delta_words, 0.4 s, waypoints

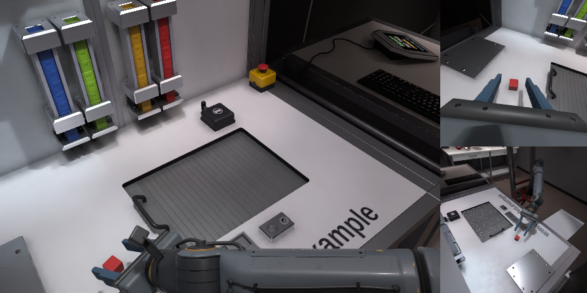R -213 654 412, -68 57 47, 57 1 82, 68. Camera 728, 0 66 75, 100 0 0

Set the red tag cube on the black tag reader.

R left 17 down 48 away 15 tipaway 1 ccw 1 tipleft 1
